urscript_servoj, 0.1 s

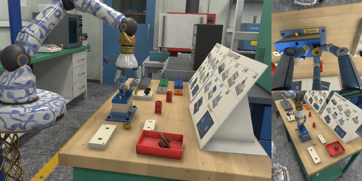R joints 110 -41 111 104 42 67 -76, 471 153 944, -2 0 -100, 46 89 -1, 23, tips 0 -19 146, 17 10 145, -18 10 146. Torso joints 497. Base. Camera 811 -840 1210, -28 93 -25, 96 29 4
servoj([1.9271, -0.7177, 1.9322, 1.8149, 0.7314, 1.1696, -1.3324])
rq_move(213)
set_thumb([0.000, -0.019, 0.146])
set_index([0.017, 0.010, 0.145])
set_middle([-0.018, 0.010, 0.146])
set_torso([0.497])
set_base([0.000, 0.000, 0.0000])

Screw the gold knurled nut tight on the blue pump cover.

servoj([1.9270, -0.7170, 1.9313, 1.8148, 0.7309, 1.1703, -1.3322])
rq_move(219)
set_thumb([0.000, 0.013, 0.124])
set_index([-0.021, -0.011, 0.112])
set_middle([0.021, -0.012, 0.112])
set_base([0.000, 0.000, 0.0002])
